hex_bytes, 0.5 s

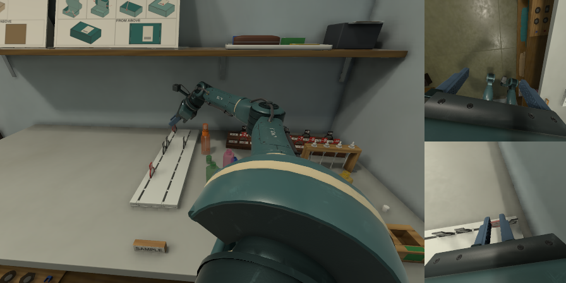R -173 310 736, -69 68 25, 10 -26 96, 19. L -518 159 -53, 0 100 0, 39 0 92, 110. Base. Head -67 29. Camera 406, 0 49 87, 100 0 0

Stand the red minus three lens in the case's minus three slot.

6CB8B84EC5E178FABBDAD800800800800800800000800800800800800
